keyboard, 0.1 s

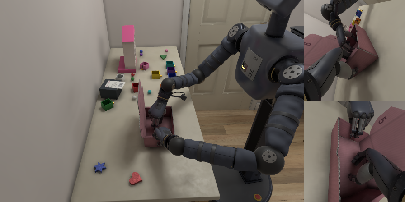R 20 832 856, -6 100 2, -51 -1 -86, 35, tips 13 20 123, 23 71 125, 6 68 124, -10 42 56, -22 42 51. L 20 812 717, -41 88 25, 3 29 -96, 5, tips 14 -38 123, 23 -57 123, 6 -59 123, -10 -44 56, -22 -42 51. Base. Camera 849, -1 62 79, 100 2 0

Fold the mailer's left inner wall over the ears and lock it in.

R> x14 L> x5 thumb 0 1 1
